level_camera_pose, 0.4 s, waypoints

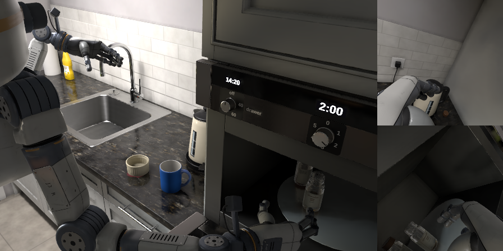R 217 504 564, 38 16 91, 92 -1 -38, 77, tips 15 1 124, 24 93 125, 6 93 125, -10 40 66, -21 39 60. L -272 319 1052, 62 53 -59, -71 4 -71, 96, tips 15 12 123, 21 -106 124, 4 -106 125, -13 -107 122, -28 -104 102. Camera 1682, 0 46 89, 100 0 0
R554626391538516591592499462077t500500500i500500500m500500500r500500500l500500500 L432580513562553441429504429096t500500500i500500500m500500500r500500500l500500500

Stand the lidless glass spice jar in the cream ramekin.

R563627398
